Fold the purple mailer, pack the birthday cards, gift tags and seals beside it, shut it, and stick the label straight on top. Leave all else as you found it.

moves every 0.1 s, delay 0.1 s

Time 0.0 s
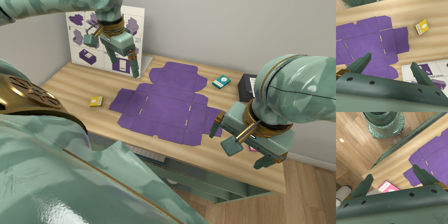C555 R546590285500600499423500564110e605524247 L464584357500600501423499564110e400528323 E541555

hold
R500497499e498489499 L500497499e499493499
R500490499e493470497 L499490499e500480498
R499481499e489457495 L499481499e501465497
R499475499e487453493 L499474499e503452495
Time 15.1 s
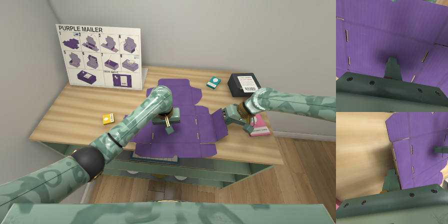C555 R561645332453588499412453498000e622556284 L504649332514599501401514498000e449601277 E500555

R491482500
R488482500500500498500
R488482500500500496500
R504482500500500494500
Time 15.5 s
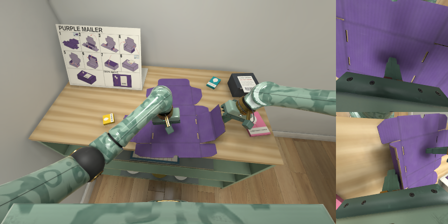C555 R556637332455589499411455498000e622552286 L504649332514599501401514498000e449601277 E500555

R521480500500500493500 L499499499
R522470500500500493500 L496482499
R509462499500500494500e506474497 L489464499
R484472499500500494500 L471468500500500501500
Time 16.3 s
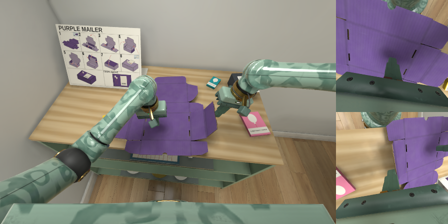C555 R547623332473596499404473499000e614541295 L485637331513599501401513498000e433601275 E500555

R455518499500500495500 L445497500500500501500e465499489
R463529499501500495500 L446498500e466496489
R471538499501500495500 L447501500499500501500e468495488
R476543499500500495500 L450510500e475498485
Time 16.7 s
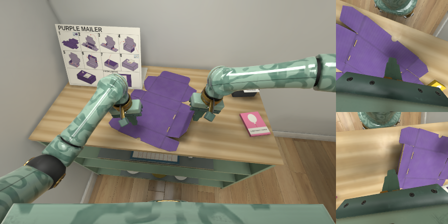C555 R530633331481598500402481499000e596547305 L461636331512599501401512498000e418601269 E500555

R479543500500500495500 L457521500500500502500
R487534500 L476525500
R496523500 L493522500
R499511502 L502516500
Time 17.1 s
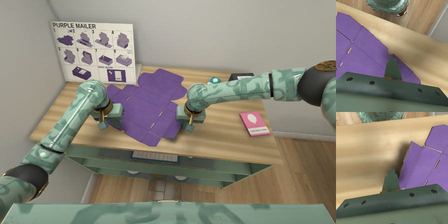C555 R523649331487599499401487498000e586556307 L447644331511599500401511498000e415602265 E500555

L502512501
L501507501
L500503501
hold
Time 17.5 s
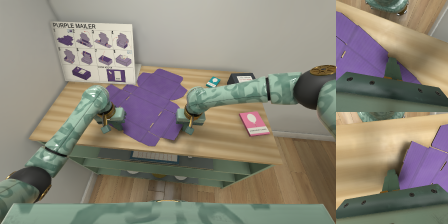C555 R523651331487599499401487499000e585557308 L448649331510599500401510498000e415603264 E500555

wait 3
L499501502
R496503504
L499501502
hold
hold
R502499500 L501489512500500499500
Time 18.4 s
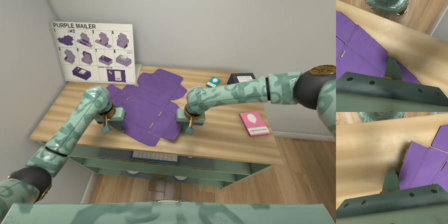C555 R523651331487599499401487499000e585557308 L447649331510599500401510498000e415603265 E500555

R508492497 L502479525
R511475496 L504483537500500499500
R510459495 L506493543500500499500
R505450497 L507498547500500499500
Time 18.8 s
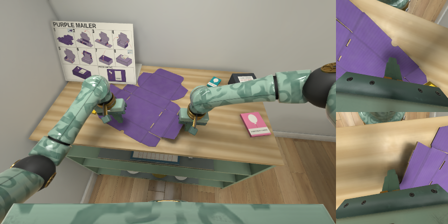C555 R526644329486599500401486499000e592550306 L449643343512599500401512498000e421597276 E500555

R500448499e508463501 L506501548500500499500
R493451503 L504508543501500499500
R489458506 L503514535
R492475504 L502516520
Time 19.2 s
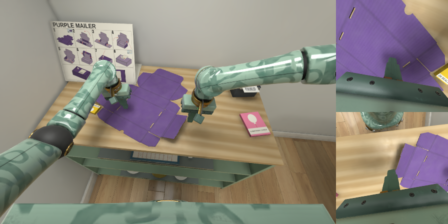C555 R524621330486599500401486499000e593537307 L451646363514599499401514498000e432585292 E500555

R497491501 L500514507
L499509500501500500500
hold
L499505500
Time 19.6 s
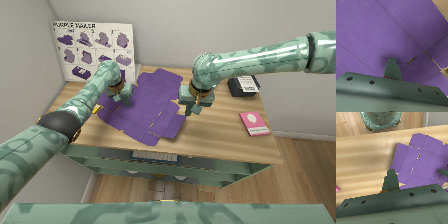C555 R524619331486599500401486498000e593535308 L451649366514599500401514498000e434584295 E500555

hold
hold
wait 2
R500501501
R500501502
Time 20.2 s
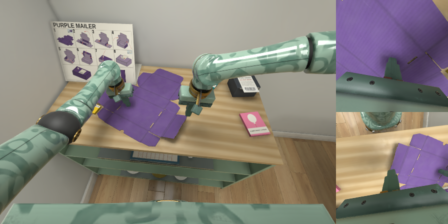C555 R524619331486599500401486498000e593535308 L451649366514599500401514498000e434583295 E500555

hold
hold
hold
R479508499
R459516499
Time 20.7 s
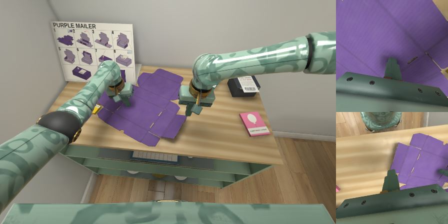C555 R520620331486599500401486499000e589537309 L451649366514599500401514498000e433583295 E500555

R450520499
R451520499
R451521501
R453521505501500501500
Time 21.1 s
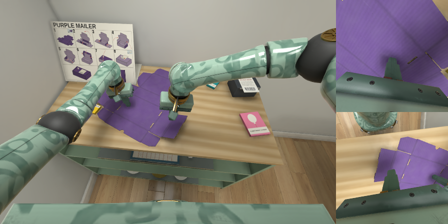C555 R502628330486599499401486498000e570544312 L451649366514599500401514498000e434583295 E500555

R456524511
R460528516
R469536516
R480541512
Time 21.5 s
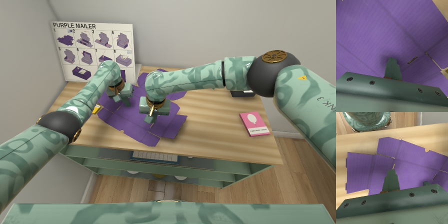C555 R485639335486599500401486498000e550557309 L451649366514599500401514498000e434583295 E500555

R490534507
R498522503 L500504499
R505511499 L505504496
R512507495 L512505492
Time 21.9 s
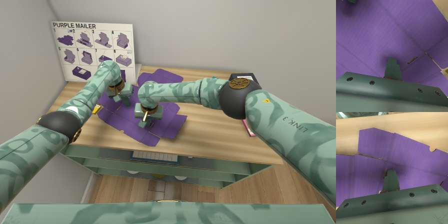C555 R481650337485599500401485498000e545564305 L451649366514599500401514498000e434584294 E500555

R524507490e527495508 L521505485
R534508486e535493509 L529505479499500499500
R542509485e541493506 L533505476
R546509485e541494504 L534505474
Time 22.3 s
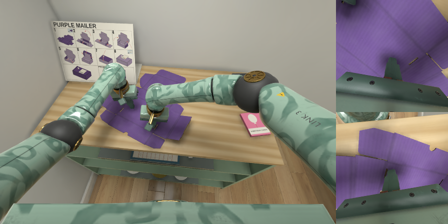C555 R490650333484599501401484498000e559559309 L460648360513599501401513498000e435591289 E500555

R549509487e542495501 L534505471
R550509488e542496498 L534505470
R498500501500500501510 L498500503500500500500
R498499501500500501505
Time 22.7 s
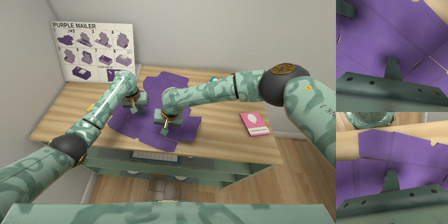C555 R500649330484599501401484498000e567558310 L470648352513599501401513498000e436595285 E500555

hold
hold
hold
hold
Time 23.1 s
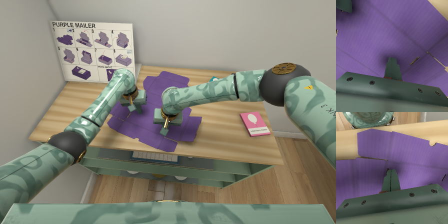C555 R500649330483599501401483498000e567558310 L468648354513599501401514498000e436594285 E500555

R500502500499500498500 L500502500
R501503499499500497500 L501503499
R507503497499500498500 L505503495499500500500
R515503495 L511503490
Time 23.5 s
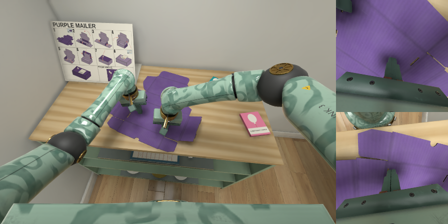C555 R500650330486599501401486498000e566557310 L468648354513599501401513498000e437594285 E500555

R525503494 L519503484
R531503493 L523503480
R533503493 L525503479
R533503493 L525503479
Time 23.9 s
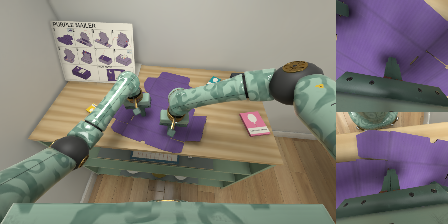C555 R512650327485599500401485498000e577556309 L477648347513599501401513498000e439598281 E500555

R533504493 L525503479
R532504494 L525503480
R532503493 L525502480
R531503492e522495494 L525502480
